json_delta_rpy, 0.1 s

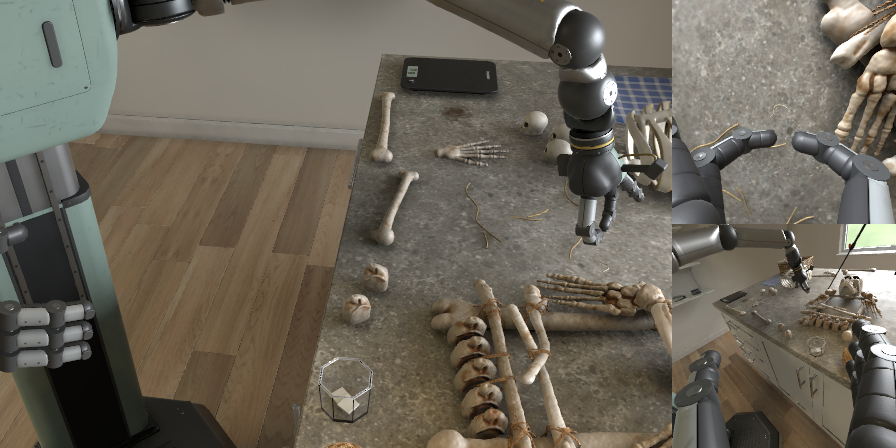R 492 -87 305, -5 97 -24, 99 2 -10, 126, tips 0 -75 145, 23 74 147, 0 74 147, -23 74 147. L 592 674 64, 26 12 -96, 28 -96 -4, 13, tips 0 16 129, 23 -103 129, 0 -14 131, -23 -103 129. Camera 1032 -155 719, -64 48 -60, 60 80 -1

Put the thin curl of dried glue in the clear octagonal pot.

{"right": {"position": {"x": 0.3, "y": -0.2, "z": -0.1}}, "left": {"position": {"x": 1.4, "y": 5.1, "z": -9.3}, "grip": 0.11}}
